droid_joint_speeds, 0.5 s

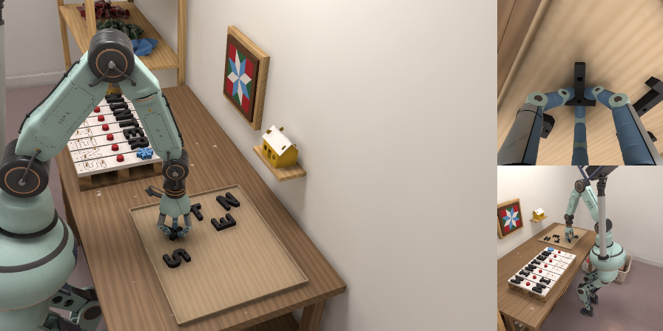R joints 14 23 129 8 19 -28, 336 -91 22, 0 0 -100, 99 13 0, 17, tips 0 -17 146, 12 7 146, -16 9 147. Torso joints 246. Base. Camera -56 -1130 1077, 42 70 -58, 89 -45 9

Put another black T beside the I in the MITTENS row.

[-0.09, -0.26, 0.06, -0.09, 0.20, 0.12, 0.99, 0.000, 0.000, 0.000, 0.000, 0.000, 0.000, 0.000, 0.000, 0.000, 0.000, 0.000, 0.000, 0.000]
